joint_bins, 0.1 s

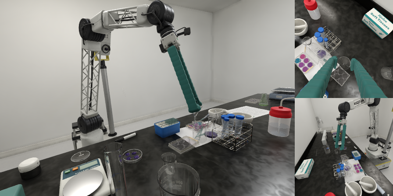R joints -24 15 86 2 60 -14, 856 364 214, 28 16 -94, 59 -81 4, 55. Torso joints 163. Camera 1257 -84 372, -86 47 -20, 49 87 -8

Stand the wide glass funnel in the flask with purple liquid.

123 130 124 128 130 122 68 128
